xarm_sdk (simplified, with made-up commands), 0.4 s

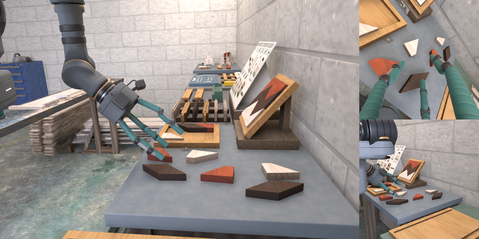R 510 110 75, 70 -23 -68, 64 -23 74, 81. Base. Camera 385 -559 338, 22 93 -28, 97 -25 -4
arm.set_servo_cartesian([510.0, 110.1, 74.7, 132.6, -0.6, 70.9])
arm.set_gripper_position(538)
base.move(0.0, 0.0, 0.0)

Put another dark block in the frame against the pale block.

arm.set_servo_cartesian([491.6, 74.1, 67.1, 133.5, 0.1, 70.8])
